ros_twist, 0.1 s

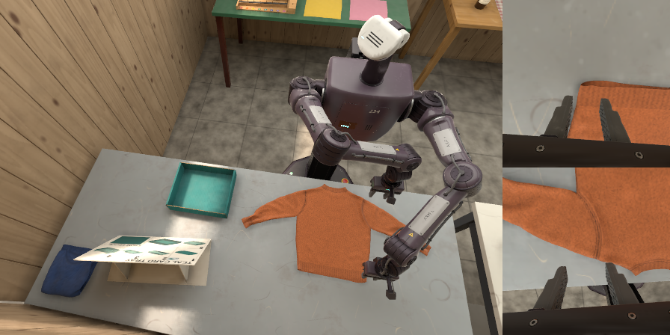R 307 159 135, 1 2 -100, 1 -100 -2, 47. L 629 142 66, 9 -5 -99, 1 -100 5, 34. Base. Camera 840 -258 1231, -46 -11 -88, -18 98 -3

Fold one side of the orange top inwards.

right_twist: {linear: {x: -0.010, y: 0.022, z: -0.133}, angular: {x: -0.05, y: 0.03, z: 0.00}}
right_gripper: {position: 0.037}
left_twist: {linear: {x: -0.002, y: 0.006, z: -0.068}, angular: {x: -0.04, y: 0.05, z: -0.04}}
left_gripper: {position: 0.031}
cmd_vel: {linear: {x: 0.000, y: 0.000}, angular: {z: 0.00}}
